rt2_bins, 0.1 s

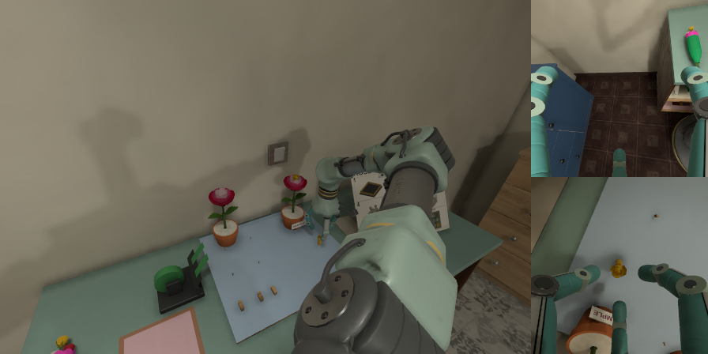R 199 -720 82, 0 1 -100, 56 83 1, 50, tips 0 -33 146, 28 16 147, -29 17 147. L 334 433 402, 73 -24 -64, -15 -97 19, 142, tips 0 82 147, 71 -41 147, -71 -41 147. Base. Head -61 31. Camera 67 -80 668, 42 -75 -51, -87 -49 0

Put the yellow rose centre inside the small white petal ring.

0 128 128 124 128 128 128 169 128 131 128 126 127 128 130 127 128 128 128 128 128 128 128 0 128 128 128 128 128 128 128 128 128 128 128 128 128 128
